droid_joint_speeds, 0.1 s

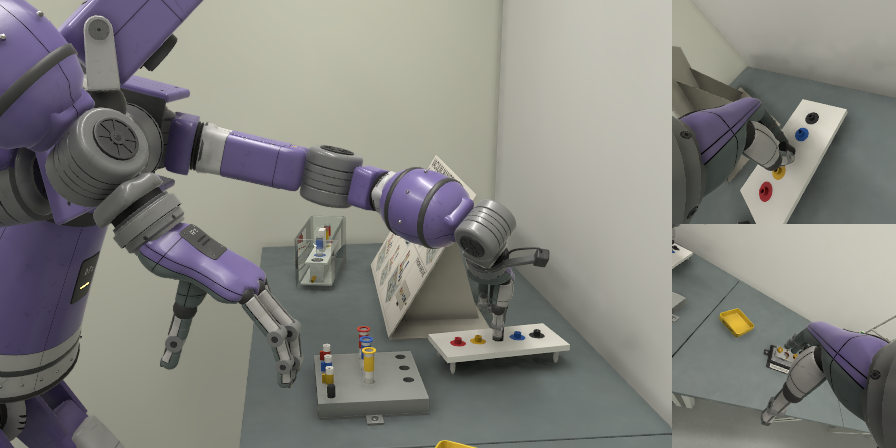R joints 37 147 -29 143 71 -12 68, 362 -323 240, 0 0 -100, 100 0 0, 96, tips 15 -12 123, 21 106 124, 4 106 125, -13 107 122. L joints 103 14 -86 49 46 -98 116, 650 203 63, 0 0 -100, -16 -99 0, 3, tips 15 -34 124, 15 -61 125, 7 -44 70, -10 -41 62. Torso joints 417. Base. Camera 562 -918 537, -15 95 -26, 99 15 -2

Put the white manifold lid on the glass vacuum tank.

[0.00, 0.00, 0.00, 0.00, 0.00, -0.01, 0.00, 0.00, 0.000, 0.000, 0.000, 0.000, 0.000, 0.000, 0.000, 0.000, 0.000, 0.000, 0.000, 0.000, 0.15, 0.46, 0.10, 1.08, 0.04, -0.40, 0.03, 1.00, 0.000, 0.000, 0.000, 0.000, 0.000, 0.000, 0.000, -0.001, -0.016, 0.000, 0.000, -0.016, 0.000, 0.000, 0.000, 0.00]
